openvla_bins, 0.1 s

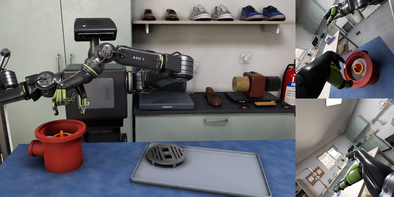R -548 -68 777, 31 16 -94, -92 -19 -34, 96, tips 15 -12 123, 21 106 124, 4 106 125, -13 107 122, -28 104 102. L -253 42 871, -6 99 8, 93 3 37, 43, tips 15 -6 124, 15 -85 125, 6 -44 75, -10 -40 66, -21 -39 59. Camera 488, 0 -95 -30

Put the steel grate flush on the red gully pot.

128 128 128 128 128 128 255 128 128 128 128 128 128 128 128 128 128 128 128 128 128 128 142 128 130 122 114 131 69 129 126 128 128 131 128 128 128 128 128 128 128 128 128 128
